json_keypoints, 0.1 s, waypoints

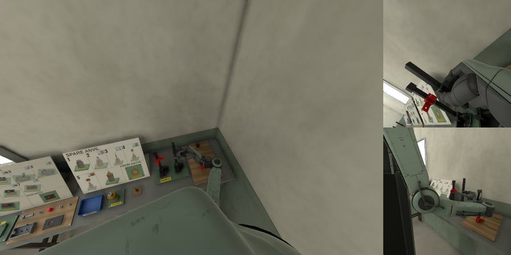R 135 495 170, -99 14 1, 14 99 0, 11, tips 20 42 149, 30 72 150, 8 71 150, -14 52 67. Base. Head 67 48. Camera 61 73 901, 27 61 -74, 92 -40 0
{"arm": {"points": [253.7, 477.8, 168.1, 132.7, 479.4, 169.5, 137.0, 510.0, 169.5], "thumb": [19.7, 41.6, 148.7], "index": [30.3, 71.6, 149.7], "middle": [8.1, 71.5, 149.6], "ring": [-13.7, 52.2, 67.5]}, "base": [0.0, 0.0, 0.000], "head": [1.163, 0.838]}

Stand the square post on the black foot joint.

{"arm": {"points": [253.1, 476.3, 158.1, 132.9, 483.7, 159.8, 135.8, 503.5, 159.8], "thumb": [21.8, 55.9, 144.5], "index": [29.8, 64.7, 147.8], "middle": [8.2, 64.3, 147.0], "ring": [-13.7, 52.3, 67.5]}, "base": [0.1, 0.0, 0.000], "head": [1.151, 0.837]}
